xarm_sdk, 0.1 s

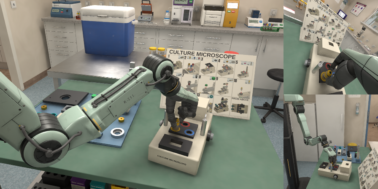R 440 -515 117, -1 -1 -100, 58 -82 0, 8, tips 16 36 149, 21 74 150, 8 53 85, -13 50 75. Camera -233 -367 561, 89 -2 -45, -1 -100 3
arm.set_servo_cartesian([440.4, -514.6, 117.3, 179.9, 0.6, 35.3])
arm.set_gripper_position(61)
arm.move_thumb(15.8, 36.3, 148.9)
arm.move_index(21.1, 74.2, 150.4)
arm.move_middle(8.4, 53.2, 85.0)
arm.move_ring(-13.4, 49.7, 75.3)

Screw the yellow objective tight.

arm.set_servo_cartesian([443.2, -512.1, 117.9, 179.9, 0.5, 35.3])
arm.set_gripper_position(111)
arm.move_thumb(17.0, 32.1, 148.8)
arm.move_index(23.2, 78.7, 150.3)
arm.move_middle(8.4, 53.1, 84.2)
arm.move_ring(-13.4, 49.7, 75.4)
